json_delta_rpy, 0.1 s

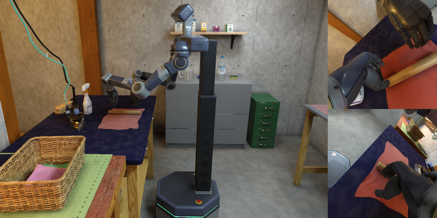R 393 -111 920, 0 0 -100, -1 100 0, 50, tips 15 14 125, 21 79 126, 3 79 126, -13 80 121, -28 81 109. L 559 -46 944, 0 1 -100, 0 100 1, 49, tips 15 -15 124, 21 -79 125, 3 -79 125, -13 -79 122, -27 -82 109. Base. Camera 127 1774 1511, 3 -95 -32, -100 -3 0

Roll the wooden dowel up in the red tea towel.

{"right": {"position": {"x": -0.7, "y": -0.8, "z": -3.4}}, "left": {"position": {"x": -0.7, "y": -12.7, "z": -5.5}}}
